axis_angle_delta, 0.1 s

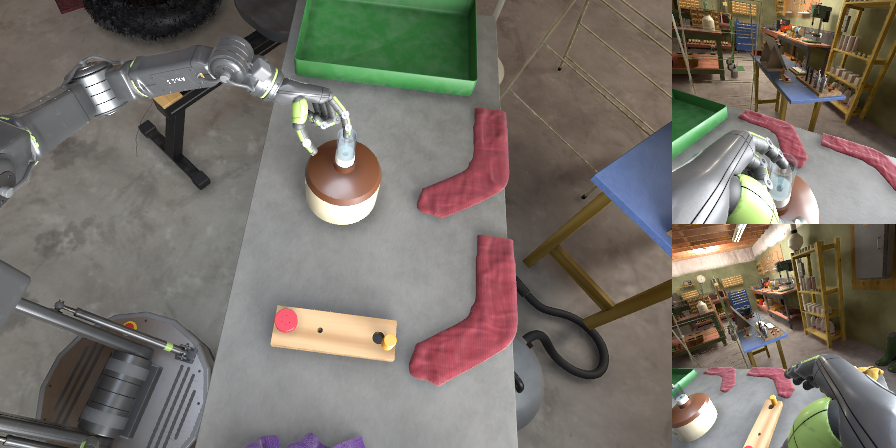R 421 -27 398, -2 79 -61, 98 12 13, 96, tips 15 -12 123, 21 106 124, 4 106 125, -13 107 122, -28 104 102. L 466 538 229, 52 -45 -72, -69 -72 -5, 36, tips 15 -12 124, 19 -83 125, 6 -43 74, -10 -40 66, -21 -39 60. Base. Camera 591 38 935, -8 43 -90, 96 27 4

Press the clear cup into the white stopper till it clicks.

right position: 0.0 0.0 0.0; rotation: -0.69 0.72 0.04 0.1
left position: -0.4 -0.2 -2.5; rotation: -0.37 0.93 -0.04 2.8; gripper: 3.5; thumb: 0.0 0.1 0.0; index: -0.5 0.2 0.0; middle: 0.0 0.0 -0.1; ring: 0.0 0.0 0.0; little: 0.0 -0.1 0.0
base: 0.0 0.0 0.0
